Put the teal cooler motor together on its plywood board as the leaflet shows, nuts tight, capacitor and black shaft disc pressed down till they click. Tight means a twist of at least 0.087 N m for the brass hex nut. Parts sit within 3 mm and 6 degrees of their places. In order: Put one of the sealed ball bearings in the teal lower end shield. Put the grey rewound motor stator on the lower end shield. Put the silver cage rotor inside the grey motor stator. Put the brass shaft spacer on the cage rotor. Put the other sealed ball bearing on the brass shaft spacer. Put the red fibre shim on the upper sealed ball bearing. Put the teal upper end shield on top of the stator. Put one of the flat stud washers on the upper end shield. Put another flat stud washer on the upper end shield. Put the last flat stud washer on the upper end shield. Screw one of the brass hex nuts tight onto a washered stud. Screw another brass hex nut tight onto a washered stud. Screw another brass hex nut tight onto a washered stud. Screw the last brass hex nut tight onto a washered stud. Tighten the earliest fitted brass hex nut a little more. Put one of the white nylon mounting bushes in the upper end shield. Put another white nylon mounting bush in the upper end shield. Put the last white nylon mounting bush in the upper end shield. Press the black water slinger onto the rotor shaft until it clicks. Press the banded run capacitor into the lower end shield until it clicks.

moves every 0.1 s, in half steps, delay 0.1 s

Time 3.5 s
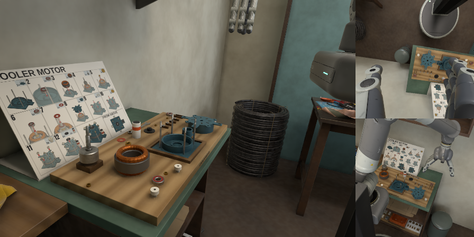C520 R564493487500600500466500406152t500408676i530590678m500590678r470590678e609388407

hold
Ri500503499r500503499
Ri500513494r500513494
Ri500520490r500520490
Ri500528483r500528483
Ri500522485r500522485
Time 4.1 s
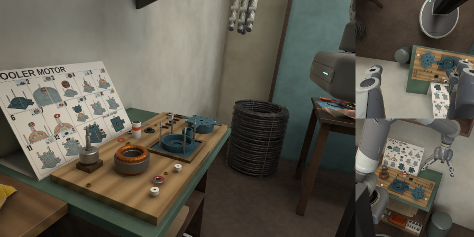C520 R564493487500600500466500406152t500408676i530606671m500590678r470606671e609388407

Ri500512491r500512491
Ri500506495r500506495
Ri500503497r500503497
Rt500501500m500499500
R495504493t500509500m500491500
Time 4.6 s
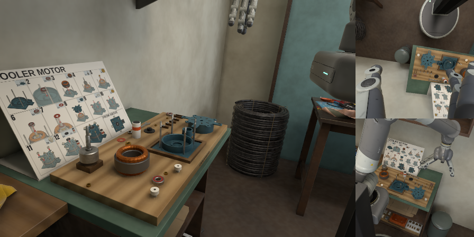C520 R564493487500600500466500406152t500407676i530623659m500590678r470623659e609388407

R490512483500502500500t500512500m500488500
R477526465500506500500t500511499m500489499
R466540446500508500500t500509499m500490499
R454552429500510500500t500508500m500489500
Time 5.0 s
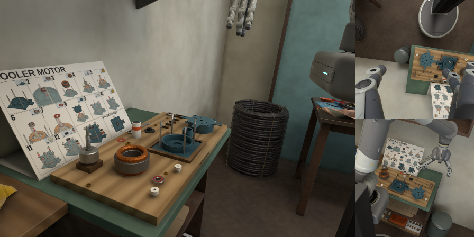C520 R562496483500600500464500407136t500418676i530621660m500578678r470621660e608387406

R450558420500514500500t500507500m500488500
R447558415500514500500t500507500m500488500
R448556417500514500500t500507500m500488500
R449556418500516503500t500507500m500488500
